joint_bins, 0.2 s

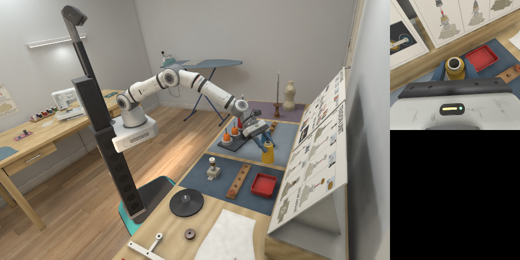R joints 62 63 59 116 -25 82, 382 -799 925, -3 -77 -64, -100 4 0, 45. Torso joints 514. Base. Camera -280 -1284 1493, 46 75 -48, 80 -58 -15

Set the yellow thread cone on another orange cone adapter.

123 101 170 101 136 155 80 128 128 128 128
